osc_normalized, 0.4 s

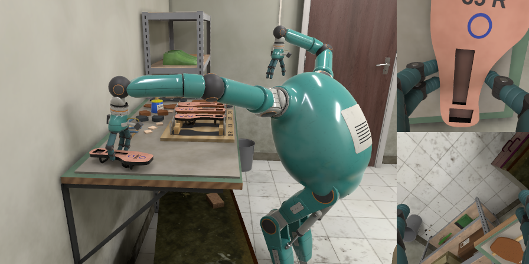R 372 -279 192, 0 0 -100, 0 100 0, 126, tips 0 -75 146, 12 74 147, -12 74 147. L 297 811 49, 12 7 -99, -52 86 0, 51, tips 0 34 145, 12 -34 147, -12 -34 146. Base. Camera -618 1293 466, 69 -65 -33, -69 -72 -1

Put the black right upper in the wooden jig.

[0.000, 0.000, 0.000, 0.000, 0.000, 0.000, -1.00, 0.000, 0.000, 0.000, 0.000, 0.000, 0.000, 0.000, 0.000, 0.000, 0.000, -0.012, 0.066, -0.002, 0.007, -0.014, 0.46, 0.000, -0.100, -0.049, 0.000, 0.093, -0.035, 0.000, 0.094, -0.029, 0.000, 0.000, 0.000]
